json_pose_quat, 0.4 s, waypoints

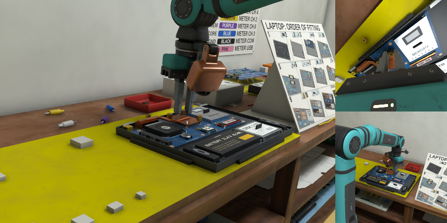R 612 -160 855, 1 0 -100, -65 -76 -1, 18. Camera 317 675 1086, 36 -90 -27, -91 -39 10
{"arm": {"position": [0.612, -0.160, 0.855], "rotation": [0.003, -0.938, 0.347, -0.003], "gripper": 0.018}}

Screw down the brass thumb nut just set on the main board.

{"arm": {"rotation": [0.000, -0.954, 0.300, 0.000], "gripper": 0.000}}
